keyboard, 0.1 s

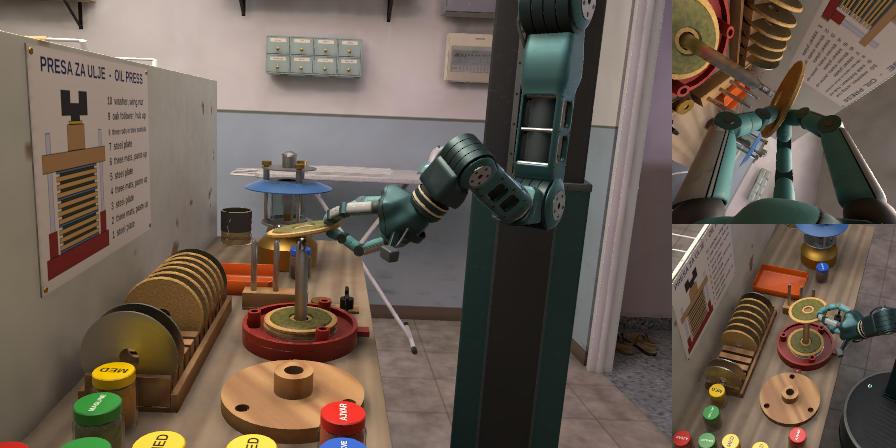R 3 183 935, -90 20 40, -18 -98 8, 4, tips 0 -16 152, 6 4 150, -7 4 150. Base. Camera 374, 1 20 98, 100 -4 0

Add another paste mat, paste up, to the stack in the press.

> f1 x4
